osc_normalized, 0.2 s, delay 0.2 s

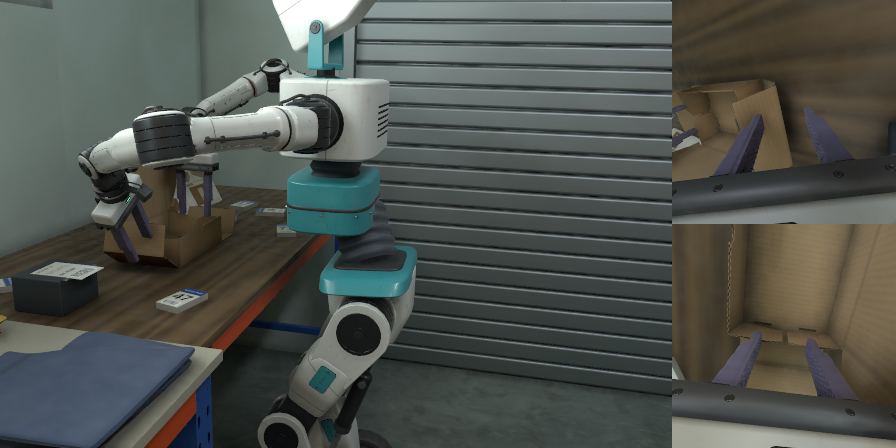R 477 -158 83, 1 0 -100, 100 -2 1, 64. L 451 188 84, 4 -56 -83, 6 83 -55, 60. Base. Camera -255 1376 483, 20 -95 -25, -98 -21 3

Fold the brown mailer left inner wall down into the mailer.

[0.000, 0.000, 0.000, 0.000, 0.000, 0.000, -0.03, -0.010, -0.135, -0.006, -0.098, -0.001, 0.000, 0.15, 0.000, 0.000, 0.000]
